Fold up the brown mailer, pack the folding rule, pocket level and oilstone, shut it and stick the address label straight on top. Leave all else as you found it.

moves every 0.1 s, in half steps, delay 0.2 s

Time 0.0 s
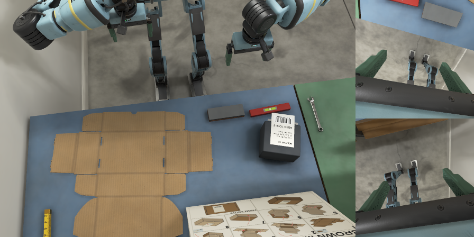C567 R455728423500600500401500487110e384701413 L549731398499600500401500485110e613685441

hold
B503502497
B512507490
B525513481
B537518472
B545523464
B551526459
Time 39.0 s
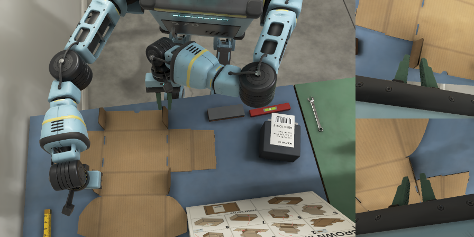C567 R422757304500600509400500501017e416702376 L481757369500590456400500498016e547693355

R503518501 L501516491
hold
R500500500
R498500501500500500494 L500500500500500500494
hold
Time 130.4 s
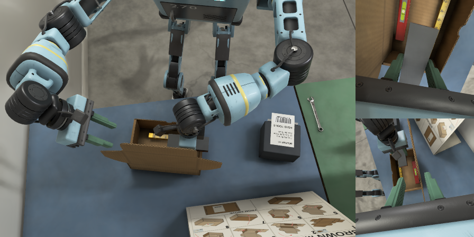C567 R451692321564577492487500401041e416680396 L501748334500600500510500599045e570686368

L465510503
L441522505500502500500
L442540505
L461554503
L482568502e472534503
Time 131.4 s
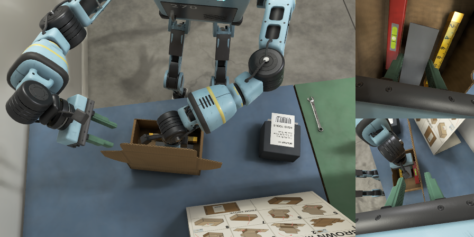C567 R451692321564577492487500401041e416680396 L489770335500600500511500599045e556698370

L500500500500500500507
L501500502
hold
hold
hold
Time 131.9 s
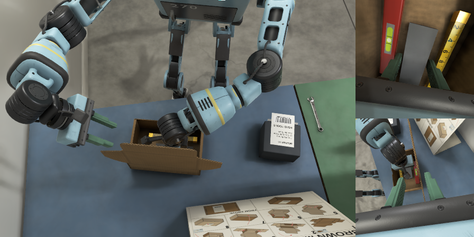C567 R451692321564577492487500401041e416680396 L489773335500600500511500599052e555701371

L500458500
L502418499
L510406499496500501500
L523418500494500500494e538448493
L546434497488500502500e558446491
R506506500500500500493 L568448494482500502489
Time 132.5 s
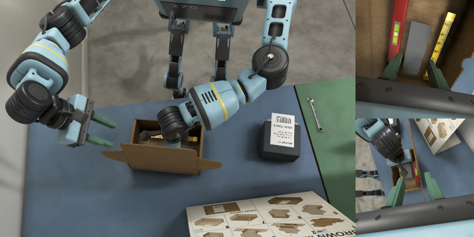C567 R451692321564577492487500401041e416680396 L490759335500600499511501599052e559694370

R530534494502500499500 L590464493475500502500
R552564486502500499491 L604474490470502504491
R564576484502500499500e509540489 L602476484466504505500e623470513
R561572488502500499472 L590472480462506507487e610472524
R536544494 L574464475458510508500e596480529
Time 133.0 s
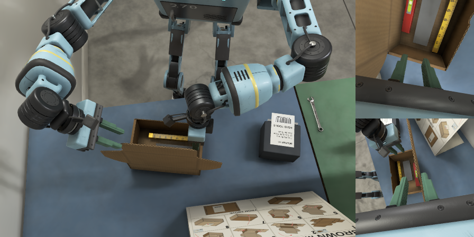C567 R457699320564576493487501401028e416685395 L510746333497598478511522597028e584682369

L559458467456514508485
R500502500 L541460459455516509500
L525460443451514510500
L509470427451512512500
L496478419453508512500e513526500
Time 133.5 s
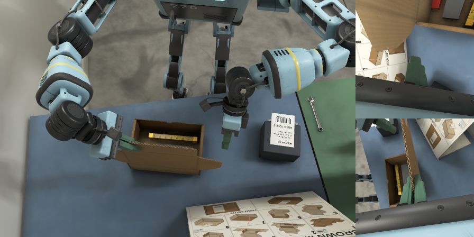C567 R466709318564576493487502401003e418690394 L529736324486580442517559579000e610678377

L495490447471504508500
L496498482
hold
hold
R500504506484500503500
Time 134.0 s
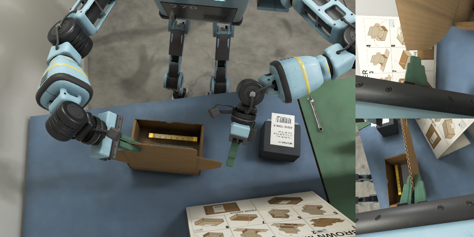C567 R466709318564576493487502401003e418690394 L530731310476557422516582555000e614683378

R502506512466500505500
R499506517458500506500
R500508519452500508500
R500508519446500508500
R502510518443500507500
